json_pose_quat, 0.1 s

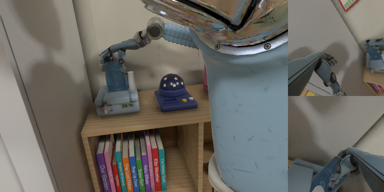R 639 -186 159, 17 6 -98, 93 34 18, 85, tips 16 38 128, 25 137 127, 6 141 127, -11 137 123, -28 135 107. L 419 107 430, 0 0 -100, -100 0 0, 108, tips 16 -23 126, 25 -155 127, 6 -155 127, -11 -156 122, -28 -156 103. Camera -1 348 343, 63 -69 -36, -76 -64 -9
{"right": {"position": [0.639, -0.186, 0.159], "rotation": [0.051, 0.571, 0.816, 0.072], "gripper": 0.085, "thumb": [0.016, 0.038, 0.128], "index": [0.025, 0.137, 0.127], "middle": [0.006, 0.141, 0.127], "ring": [-0.011, 0.137, 0.123], "little": [-0.028, 0.135, 0.107]}, "left": {"position": [0.419, 0.107, 0.430], "rotation": [0.000, 0.707, -0.707, 0.000], "gripper": 0.108, "thumb": [0.016, -0.023, 0.126], "index": [0.025, -0.155, 0.127], "middle": [0.006, -0.155, 0.127], "ring": [-0.011, -0.156, 0.122], "little": [-0.028, -0.156, 0.103]}}

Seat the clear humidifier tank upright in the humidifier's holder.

{"right": {"position": [0.639, -0.186, 0.154], "gripper": 0.070, "thumb": [0.016, 0.050, 0.129], "index": [0.024, 0.125, 0.128], "middle": [0.006, 0.132, 0.128], "ring": [-0.011, 0.134, 0.123]}, "left": {"position": [0.419, 0.106, 0.430]}}
